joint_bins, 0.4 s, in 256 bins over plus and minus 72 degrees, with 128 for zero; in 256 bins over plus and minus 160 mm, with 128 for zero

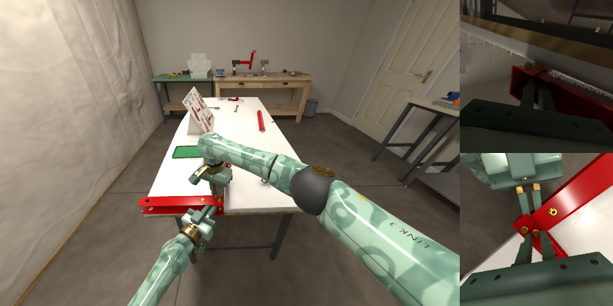R joints 88 -9 -83 47 112 -110 117, 563 48 78, -2 -3 -100, 43 90 -3, 17. L joints 8 8 -24 99 56 -8 -42, 546 57 42, 87 -49 0, 49 87 -4, 10. Torso joints 280. Base. Head 0 35. Camera 178 0 532, 82 0 -57, 0 -100 0

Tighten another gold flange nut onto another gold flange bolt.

125 126 136 125 122 123 57 40 128 128 128 128 128 128 128 0 128 128 128 128 128 128
